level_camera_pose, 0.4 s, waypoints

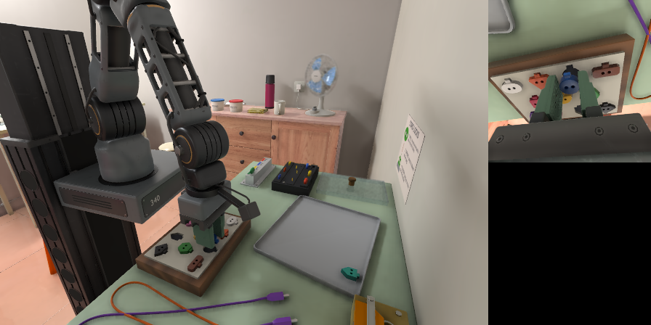R -73 313 382, 1 100 0, -46 0 -89, 24. Base. Camera 377, -1 39 92, 100 2 0
R482578345501600500454500411024 B500500500

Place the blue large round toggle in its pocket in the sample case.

R481581345500600500456500410000
